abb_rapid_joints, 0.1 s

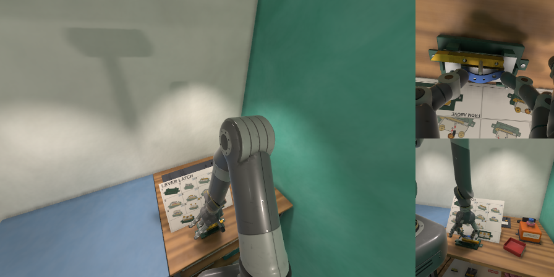R joints -4 28 6 142 -15 4 -87, 410 73 73, 12 6 -99, -34 94 2, 47, tips 0 -36 176, 30 98 176, 0 34 178, -30 102 174. Torso joints 817. Base. Camera 27 143 906, 82 -13 -56, -15 -99 0
MoveAbsJ [-4.0,27.8,6.4,142.1,-15.3,3.5,-86.9], vmax, fine, tool0;
g_MoveTo 46.7;
Set_thumb [0.0,-35.9,175.8];
Set_index [30.3,97.8,175.6];
Set_middle [0.0,34.1,178.3];
Set_ring [-30.3,102.5,173.7];
Set_torso [817.4];
Set_base [0.0,0.0,0.0];

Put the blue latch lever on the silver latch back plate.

MoveAbsJ [-4.3,28.8,5.8,142.6,-15.0,1.0,-86.3], vmax, fine, tool0;
g_MoveTo 31.6;
Set_thumb [0.0,-26.4,173.7];
Set_index [30.3,97.8,175.7];
Set_middle [0.0,19.2,174.7];
Set_ring [-30.3,107.1,170.5];
